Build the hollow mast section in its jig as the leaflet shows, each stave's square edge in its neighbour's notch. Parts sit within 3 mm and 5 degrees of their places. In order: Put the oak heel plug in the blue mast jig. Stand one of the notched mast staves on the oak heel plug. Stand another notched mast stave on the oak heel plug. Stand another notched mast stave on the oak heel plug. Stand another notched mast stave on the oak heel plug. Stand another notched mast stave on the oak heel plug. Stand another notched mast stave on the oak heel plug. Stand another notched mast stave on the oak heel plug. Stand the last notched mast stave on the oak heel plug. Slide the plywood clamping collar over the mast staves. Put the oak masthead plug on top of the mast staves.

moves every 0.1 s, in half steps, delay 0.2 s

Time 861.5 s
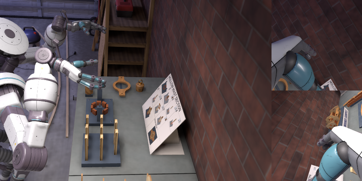C536 R473696550592514535533517407119t521486652i530630654m506630655e410760473 L454719703576506436436489424119t521513652i530370654m506370654e353804771

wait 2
R500496500
R500492500e500492500 L500502500e494500500
R498488501e497488499 Le489498497
R497484499
R500482500e497482499 Le487496498
R500478500e497478499 Le482494497
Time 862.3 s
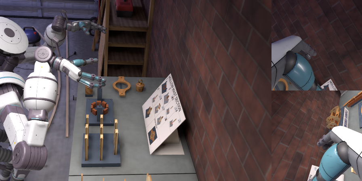C536 R472694550592514535533517407119t521486652i530630654m506630655e409758473 L454719703576506436436489424119t521513652i530370654m506370654e352804771

R498474501e495472497 Le480492496
R498474501e495472497 Le480496496
R500470500e495466497 Le479492494
R500466500e492464496 Le477492495
R500466500500500500500e492462496 L500502500e475490495
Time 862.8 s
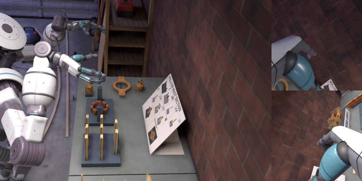C536 R472687550592514535533517407119t521486652i530630654m506630655e408751472 L454719703576506436436489424119t521513652i530370654m506370654e348802770

R500462500e492460496 Le475490493
R500458500e492456496 Le473488494
R500458500e492454496 Le473488494
R500458500e492454496 Le473488494
R500454500e491450497 L501502502e472486492
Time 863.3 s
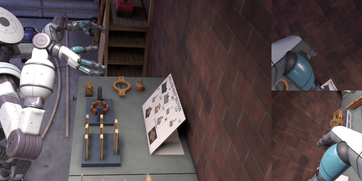C536 R472676550592514535533517407119t521486652i530630654m506630655e406740471 L454719703576506435436489424119t521513652i530370654m506370654e341800769

R500454500e491448497 Le472486492
R497454499e490452495 Le472486492
R497460499e492456496 Le472484492
R500460500e492456496 Le472482492
R500462500e492456496 Le472482490
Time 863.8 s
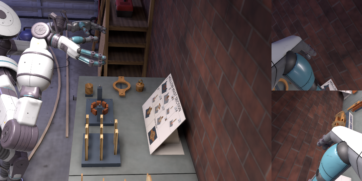C536 R472664549592514535533518407119t521486652i530630654m506630655e404726470 L454719703576506435436489424119t521513652i530370654m506370654e334796767

R500458500e490452495 Le471482488
R498456501e490452495 Le469480489
R498456501e488450495 Le469478489
R500460500e488452495 Le469476489
R499460498e487454494 Le469476489
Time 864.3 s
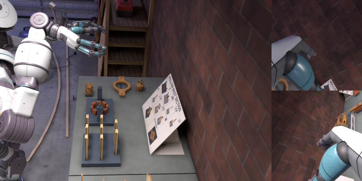C536 R472653550592514536533517407119t521486652i530630654m506630655e402714469 L454719703576506435436489424119t521513652i530370654m506370654e326791764

R499462498e487454494 Le471474488
R500462500e487454494 L502500499e470474486
R500464500e487454494 Le468472485
R500468500500500500500e487456492 L500500500e466468486
R500472500e485460492 Le468470487
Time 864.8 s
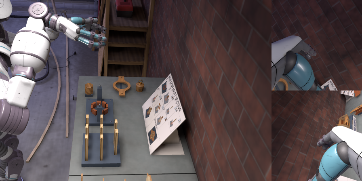C536 R472642549592514535533518407119t521486652i530630654m506630655e398701468 L455719703576506435436489424119t521513652i530370654m506370654e317784761

R500476500e486462494 L500500500e477476488
R500480500e486466494 L500500500e482482491
R500482500e487468494 Le487484492
R500484500e488472495 L500496500e489486493
R503488501 L500496500e492488496
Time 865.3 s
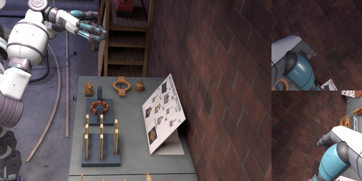C536 R472636549592514536533518407119t521486652i530630654m506630655e395690466 L454719703576506435436489424119t521513652i530370654m506370654e310777758

Le495492497
L500496500
R503500501
hold
L500496500
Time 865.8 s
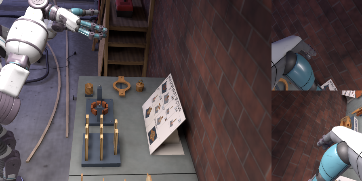C536 R472634550592514536533518407119t521486652i530630654m506630655e393685465 L454719703576507435436489424119t521513652i530370654m506370654e308775757

hold
hold
R497498499 B500500497
B499498488
B499496473
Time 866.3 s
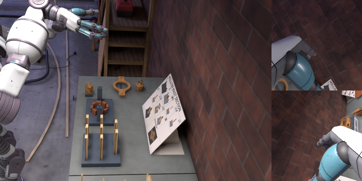C536 R473634550592514535533518407119t521486652i530630654m506630655e393685465 L454719703576507435436489424119t521513652i530370654m506370654e308775757

B498494458
B498492446
B497490437
B496489430
B496489428
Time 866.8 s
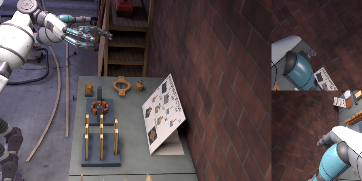C536 R463634524597514522520517404119t521486652i530630654m506630655e375685453 L466719678566506425426489434119t521513652i530370654m506370654e325775753

B497489429
B497490433
B497491440
B497493450
B498495463
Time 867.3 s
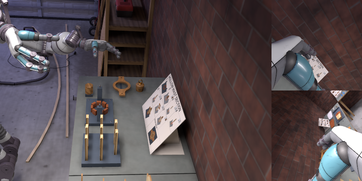C536 R435634479599514497494518402119t521486652i530630654m506630655e332685434 L478719627544507411411489455119t521513652i530370654m506370654e362775736

B499497478
hold
hold
L503502503 B500500500
hold
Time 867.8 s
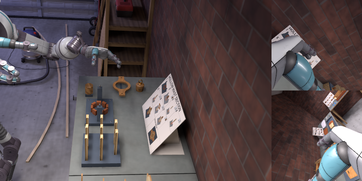C536 R421634465598514487485518403119t521486652i530630654m506630655e311685429 L479719608536507407408489464119t521513652i530370654m506370654e377775725

R499502496501498502500
R503508495499498504500
R510514497499496509500
R515518499497494511500
R516522497497494516500
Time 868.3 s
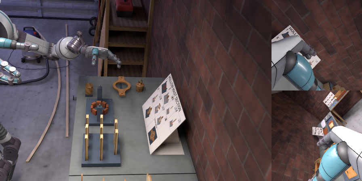C536 R422635465598516488485517403119t521486652i530630654m506630655e311686429 L479719608536507407407489464119t521513652i530370654m506370654e376775726

R518526496495492518500
R518530496494490521500e502506499
R520536496495488525500e499506498
R523542495496484527500e500508500
R526546496495482529500
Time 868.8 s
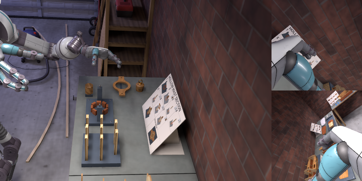C536 R427643464595532494490511401119t521486652i530630654m506630655e312687429 L479719608536507407407489464119t521513652i530370654m506370654e376775726

R525548498493480530500
R525554500493478532500
R525558500493474532500e506518498
R524560503494470533500e504514499
R523560505494468533500
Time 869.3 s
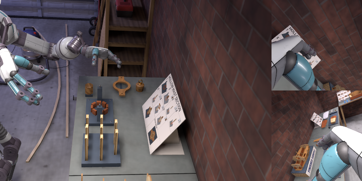C536 R433658464581557508507505400119t521486652i530630654m506630655e313690429 L479719608536507407407489464119t521513652i530370654m506370654e377775726

R523566507494466533500
R522564510495462531500
R521564512495458531500
R518564515495456529500
R513560515496454527500e519526500 Le498500501
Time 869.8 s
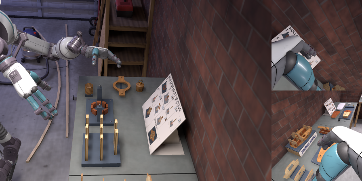C536 R438676467554580527537506407119t521486652i530630654m506630655e315695428 L479719608536507407407489464119t521513652i530370654m506370654e377775725

R514562518499452523500e529540499 L498500501
R518568524497440524500e532536502
R521576525497434524500e527526500
R517564520501442516500e515518501
R510550518504446511500e513510500
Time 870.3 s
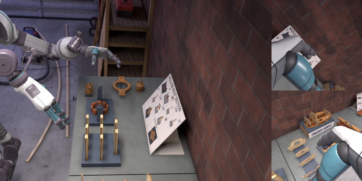C536 R440693472519590540572515432119t521486652i530630654m506630654e319699428 L479719608536507407407489464119t521513652i530370654m506370654e376775725

R506548519502446508500e515510501
R510540518503446503500e517510501
R514542517504446501500e520508502
R515540514507448496500e518508503
R517538513508450493500e518508503
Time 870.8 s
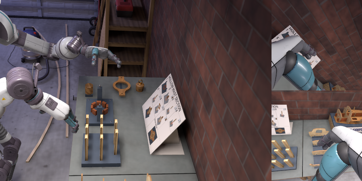C536 R442707477489590543595523477119t521486652i530630654m506630654e325703429 L479719608536507407407489464119t521513652i530370654m506370654e377775725

R517536513508452491500e522508503
R518530511508454487500e522506503
R518530511509456482500e518506503
R522530510510458480500e518506503
R525526507510462480500e520504504
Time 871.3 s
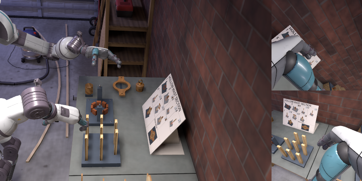C536 R447716481477588540596515523119t521486652i530630654m506630654e331706429 L479719608536507407407489464119t521513652i530370654m506370654e376775725

R527524504508464479500e520502504
R527524504507468477500e520500504
R528524503509470476500e518504505
R530518501508474474500e518502505
R529522499507476475500e514502504
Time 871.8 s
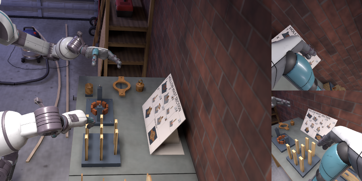C536 R454723483481590540583493555119t521486652i530630654m506630654e336707431 L479719608536507407407489464119t521513652i530370654m506370654e377775725

R529520499506480473500e516500503
R531516498504482473500e516498503
R530514496505484475500e514496504
R528516497503486476500e514498504
R528512495503488476500e514498504
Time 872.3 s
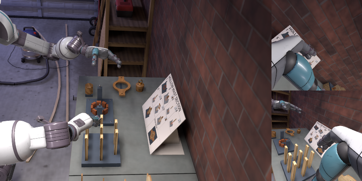C536 R462728482495591542565471570119t521486652i530630654m506630654e341707432 L479719608536507407407489464119t521513652i530370654m506370654e377775725

R527512493501490479500e514498504
R527510493502492480500e514498504
R525508494500494481500e509496503
R522510495500496481500e507496502
R519508494501496483500e507496502
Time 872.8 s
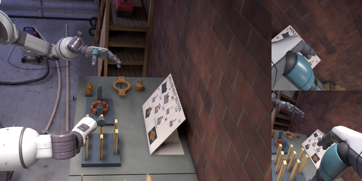C536 R471731481509589544550458575119t521486652i530630654m506630654e345707433 L479719608536507407407489464119t521513652i530370654m506370654e376775725

R517508493500496487500e507498502
R515504495498498488500e509500501
R513504496499498490500e503498501
R510500497499498492500
R508502498500500494500
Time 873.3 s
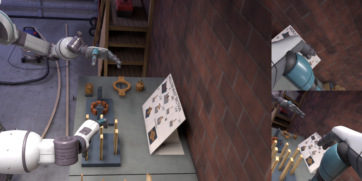C536 R476733480520587545541451577119t521486652i530630654m506630654e348706433 L479719608536507407407489464119t521513652i530370654m506370654e376775725

R506502498
hold
hold
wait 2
L499498498498502501500
L496498493497504503500
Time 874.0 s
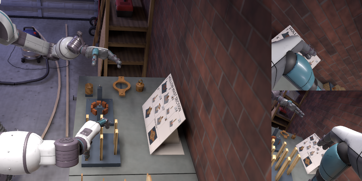C536 R478733479523587545539450577119t521486652i530630654m506630654e348706434 L479719608536507407407489464119t521513652i530370654m506370654e376775725

L492496490495504504500
L487494487493506504500e504492505
L484492484491510505500e504484511
L481490481490512508500e506484511
L481490479487514511500e506484511
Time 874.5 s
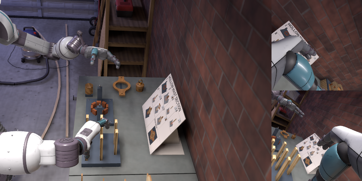C536 R478733479522587545539450577119t521486652i530630654m506630654e348706434 L477717605531503405406485468119t521513652i530370654m506370654e377774726

L478488478485516513500e506482513
L473484475483516514500e506478513
L469484474482518514500e507478515
L467482475480520517500e507476517
L465480476480520521500e510472518
